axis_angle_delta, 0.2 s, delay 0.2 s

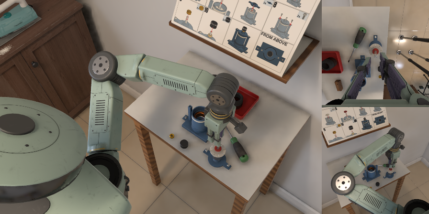R 592 -123 161, 1 1 -100, -100 0 -1, 24. Base. Camera 140 -396 1064, 38 45 -81, 66 -74 -10

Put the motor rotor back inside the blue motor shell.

position: 0.0 0.0 -0.5; rotation: -0.58 0.79 -0.21 0.3
base: 0.0 0.0 0.0
